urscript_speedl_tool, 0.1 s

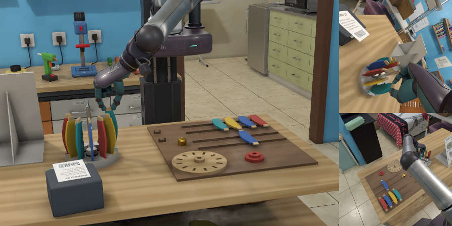R -188 399 1332, -10 95 29, -98 -4 -22, 5, tips 15 32 124, 16 59 125, 7 45 65, -11 42 58, -22 41 52. Base. Camera 561, -1 30 95, 100 3 0

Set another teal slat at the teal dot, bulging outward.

speedl(in_tool([0.007, -0.001, 0.026, 0.00, 0.00, 0.00]), a=5)
rq_move(255)
set_thumb([0.000, 0.000, 0.000])
set_index([0.000, 0.000, 0.000])
set_middle([0.000, 0.000, 0.000])
set_ring([0.000, 0.000, 0.000])
set_little([0.000, 0.000, 0.000])
set_base([0.000, 0.000, 0.00])
